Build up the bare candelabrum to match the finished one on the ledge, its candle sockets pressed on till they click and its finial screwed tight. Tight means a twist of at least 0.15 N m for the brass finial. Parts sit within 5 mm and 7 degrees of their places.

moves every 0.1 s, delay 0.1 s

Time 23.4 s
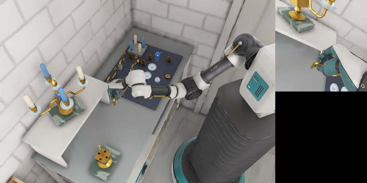C554 R464766424488598486414497552004t515538624i524557625m507558626r490542556l478542551e565752432

B536535549
Rt504521492m499488494r500501499l500500499 B533531544
B525523534
B516515523
hold
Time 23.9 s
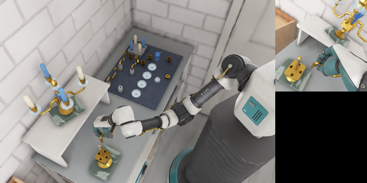C554 R452767374491598485407497538004t515538624i524557625m507557626r490543556l478542551e551753398

hold
hold
hold
hold
hold
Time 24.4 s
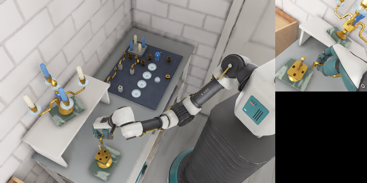C554 R453767374491598484407497537004t515538624i524557625m507557626r490543556l478542551e550753395

hold
hold
hold
R505498498501502501500
R508499492502505503500
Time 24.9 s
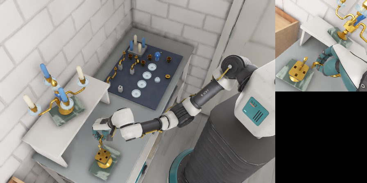C554 R452767373491598485407497537004t515538624i524557625m507557626r490543556l478542551e550753395

R511501487502507504500
R513502486503508505500
R512506488503507504500
R508511492502504503500
R504511497
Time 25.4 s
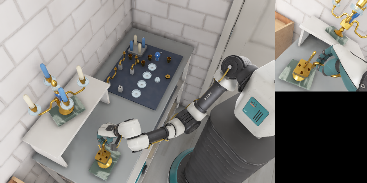C554 R457769367483598490413489548004t515538624i524557625m507557625r490543556l478542551e556755388

R502507499
R501503500
hold
R502498499
R502498499
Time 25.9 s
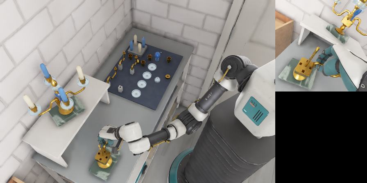C554 R457773367482598491413488548004t515538624i524557625m507557625r490543556l478542551e558756388

hold
R501498500500501500500
R501499500500500500500
R500501499500499499500
R500502499500498499500
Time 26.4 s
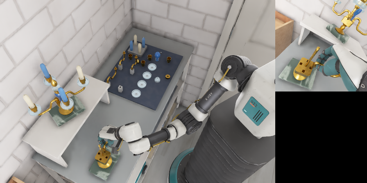C554 R457773367482598490413489548004t515538624i524557625m507557625r490543556l478542551e558756387

R501502499
R502501500
R502500500
R501500500
hold
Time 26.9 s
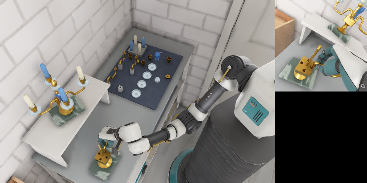C554 R457775367483598490412490547004t515538624i524557625m507557625r490543556l478542551e558756388

R501499500
R502497499
R502497499
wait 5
R501498500
R501499500
hold
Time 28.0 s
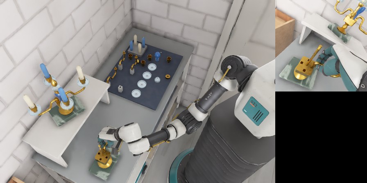C554 R457775367483598490412490547004t515538624i524557625m507557625r490543556l478542551e558756388

R502500500
hold
R502499500
R501499499
hold
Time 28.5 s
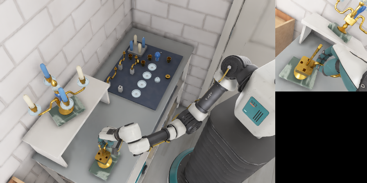C554 R457776367483598490412490547004t515538624i524557625m507557625r490543556l478542551e558756388

R501499499
R502499500
hold
hold
hold
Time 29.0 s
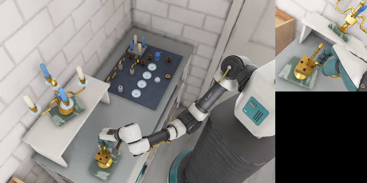C554 R457777367483598490412490547004t515538624i524557625m507557626r490543556l478542551e559757388

R501499499501500499500
R500501499501500498500
R500502499
R501503500
R502503500
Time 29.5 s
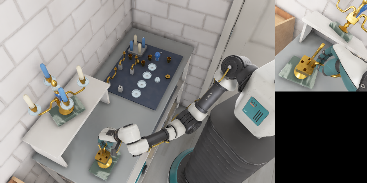C554 R457778367485598491412491547004t515538624i524557625m507557625r490543556l478542551e558756388

R502503500
R502503500t504520492m499488493
R501503500
R501503500
R501503500
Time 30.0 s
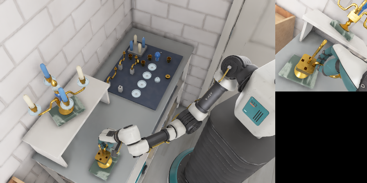C554 R457781367485598491412491547004t516538624i525557625m508557625r490543556l478542551e558757389

R502502500
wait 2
R501499499t502517494i498491496m498491495
Rt501506498i499496499m499496498
Rt500499500i500501500m500501500
Rt500497500i500503500m501503500
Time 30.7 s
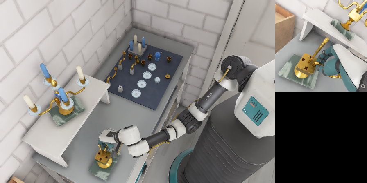C554 R457782367485598491412491547005t516537625i525557625m507557625r490543556l478542551e559757389

Rt500496500i500505500m501505500
Rt500492500i500509500m500509500r500499502l500499501
Rt499493500i499506500m499506500r500498506l501498505
Rt499496500i499503500r500499504l501499504
Rr500499507l501499506
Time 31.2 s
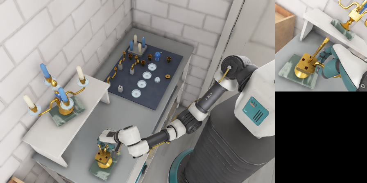C554 R457783367485598491412491547022t516529625i524566625m507566625r490541559l478540553e559757389

hold
Rr500499505l501499504
Rr500500502l500500502
R502497500
R502491500
R502484500
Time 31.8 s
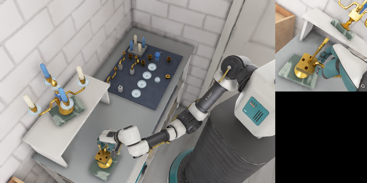C554 R457782367485598491412491547022t515528625i524566625m507566625r490541566l478539559e559757389

R502473503
R503464508499499502500
R507460518497497503500
R511462529496495503500
R515478540495492502500
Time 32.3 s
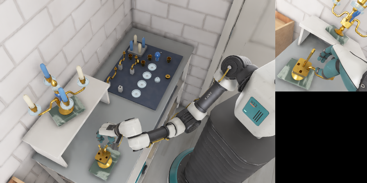C554 R457770369483598489412490546022t515528625i524566625m507566625r490541566l478539559e557757391

R518498547494490501500
R521517545495489498500
R522527539495489496500
R524534534495490493500
R525536531495491491500
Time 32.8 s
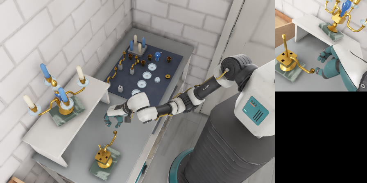C554 R467770392486596477405494530022t515528625i524566625m507566625r490541566l478539559e562764424

R526537529495492490500
R526537529495494488500
R526536532495497487500
R524534535495499486500
R521531539495501486500
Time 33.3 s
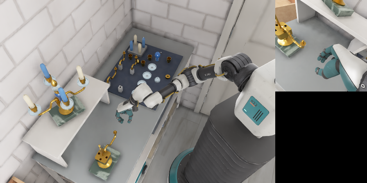C554 R481790409508594468403515518022t515528625i524566625m507566625r490541566l478539559e571754460

R516527543495504487500
R507521548496507489500
R497514551498509492500
R487505551499509497500
R480499549500508501500
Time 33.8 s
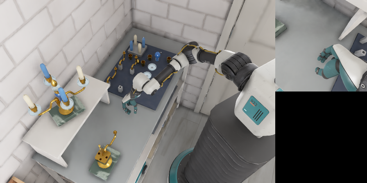C554 R487803432524588459410536524022t515528625i524566625m507566625r490541566l478539559e570732481

R475493547502507503500
R472489544503506505500
R470486542504505507500
R470484541504505509500
R471482541505504510500
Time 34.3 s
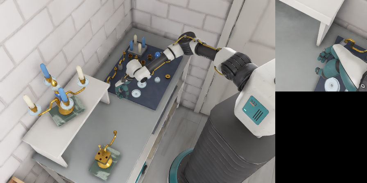C554 R473801457514590459412530536022t515528625i524566625m507566625r490541566l478539559e564721484

R472481540507503510500
R472480541508503509500
R474481540508502509500
R478484536508501508500
R483487530508501507500
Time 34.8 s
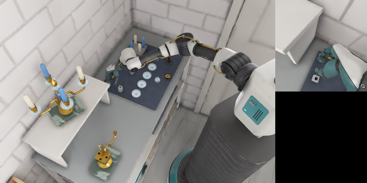C554 R458793478498594467410513542022t515528625i524566625m507566625r490541566l478539559e560721481

R489494519506501505500
R495499509504500503500
R499501502
hold
hold
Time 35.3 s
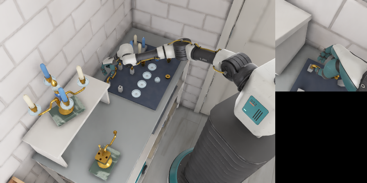C554 R450790490489597477410500543022t515528625i524566625m507566625r490541566l478539559e557725477

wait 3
R502498498
hold
R502498498
hold
hold
R502503498
R502509498500500499500
R502515497
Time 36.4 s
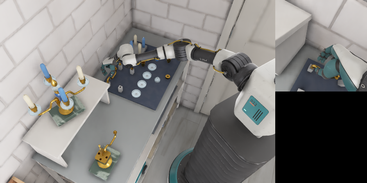C554 R450790490489597477410500543022t515528625i524566625m507566625r490541566l478539559e557726477

R501516497501500499500
R502513497
R502507498
hold
hold
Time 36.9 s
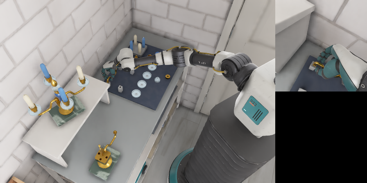C554 R450798489490597477410501543022t515528625i524566625m507566625r490541566l478539559e555732471

hold
hold
Rt500506500i500495500m500496500
hold
R501498499t500506500i500495500m500496501
Rt500505500i500494500m500496501
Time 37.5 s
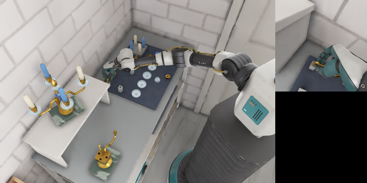C554 R450798489490597477410501543013t515533625i524561626m507562625r490541566l478539559e555732471

Rt500505500i500495500m500495500
Rt500505500i500494500m500494500
Rt500500499i500500499m500494499
Rt500507497i499496498m499497498
Rt501516494i498492497m499495496r500500498l501500498
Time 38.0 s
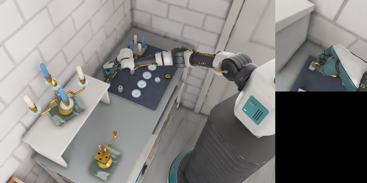C554 R450798489490597477410501543007t515535625i524558626m507557626r490541566l478539559e555733471

Rt502523491i498489496m499492495r500500497
Rt502523491i498488496m499490495l501501497
Rr500500497
Rr500500497l501500498
Rl500500498
Rr500500497l500500498
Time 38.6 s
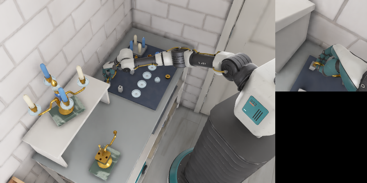C554 R450799489490597477410501543004t515538624i524557626m506557625r490541561l479540556e555733471

hold
Rr500501497l500501498
R502496499
hold
Rr500501498l500501498
hold
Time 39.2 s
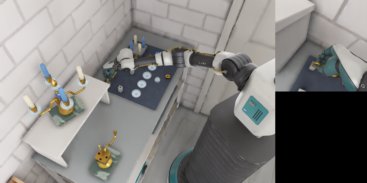C554 R450798489490597477410501544004t515537624i524557626m506557625r490542557l478542551e555733471

hold
R503491500
R503485500
R504476499499500499500
R507470496498499498500
R516475487497495494500
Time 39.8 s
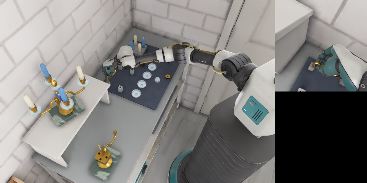C554 R451792489491597476410502544004t515538624i524557626m506557625r490542556l478542551e556729475

R525486478495490490500
R528494471495486489500
R526497469497484489500
R523498470498484490500
R523498470498483491500
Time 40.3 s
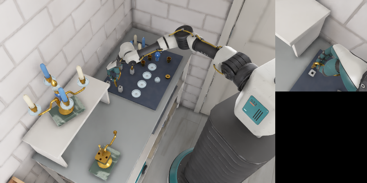C554 R463788477513595471405520523004t514538624i524557625m506557625r490542556l478542551e558711484

R522498472498482492500
R523497473499482493500
R522496474498482494500t504521491i497488495r499501500
R522495476498482494500
R521494477498481495500
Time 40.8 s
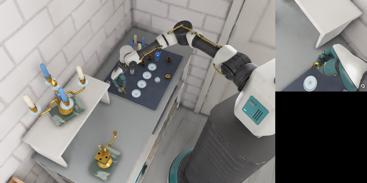C554 R474788463534591476406533492004t514538624i524556625m506558625r490542556l478542551e556704485

R521494478498481496500
R521493479497482496500
R520493480497482497500
R520492481496481498500
R519491481496482498500
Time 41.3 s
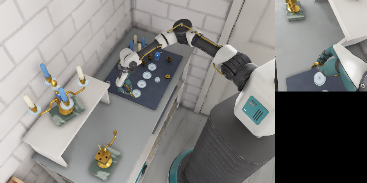C554 R485786453546587486417537459004t514538624i523556625m506558625r489543556l478542551e555701485

R519491482496482498500
R519491483496482499500
R519491483495482499500
R518490484494482499500
R517490485494482500500
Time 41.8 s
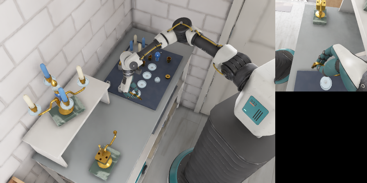C554 R493782445551586495434535434004t514538624i523556625m506557625r489543556l478542551e554699484

R516490486494482501500
R516489486494482501500
R516489486493482501500
R515489488493483501500
R515488488492483502500t505521492
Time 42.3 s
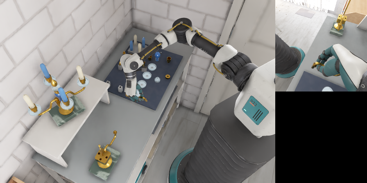C554 R502777438551586502463524411004t514538624i523556625m506557625r489543556l478542551e554699484

R515488488492483502500
R515489488492483502500
R514489488491484502500
R513488490491484503500
R512487490491484503500
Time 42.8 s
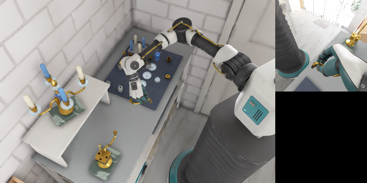C554 R509772432546589503491508401004t515537624i523556625m506557625r489543556l478542551e554699484

R513488490491484503500
R513488490490484503500
R512488491490485504500
R512488490489485504500
R512488491489485503500
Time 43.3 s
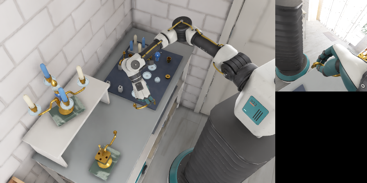C554 R515767427539592500520491403004t515537624i523556625m506557625r489543556l478542551e553697484

R511487491489485503500
R510488492489485504500
R510488492489486504500
R510489492490487504500
R509490494491489503500
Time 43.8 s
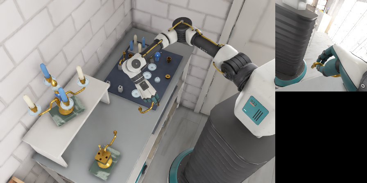C554 R520762422534594491546475415004t515537624i523557625m506557625r489543556l478542551e553698484

R507492495493492502500
R504495497496495501500
hold
R500498499500500500500
hold
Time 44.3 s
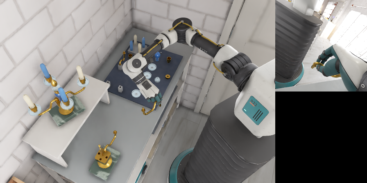C554 R522759421533594486556469423004t515537624i523557625m506557625r489543556l478542551e553698483

hold
B504500505
B512499512
B521498521
B528497529
B535497537
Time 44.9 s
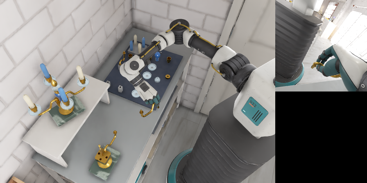C554 R517759416533594487558470425004t515537624i523557625m506557625r489543556l478542551e545699479

Rt503521492 B541497543
R499499497 B545497547
B548497551
B549497551
B548497550
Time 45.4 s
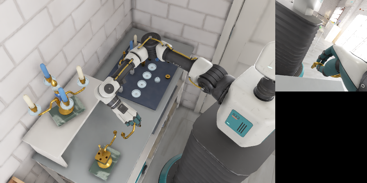C554 R494759390534594492568469434004t515537624i523557625m506557625r489543556l478542551e510699454

B546496548
B543497545
B539497541
B531498533
B524498526
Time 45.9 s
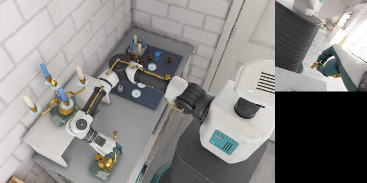C554 R471760351536593499580469448004t515537624i523557625m506557625r489543556l478542551e478698421

B516498517
B507499508
hold
hold
hold
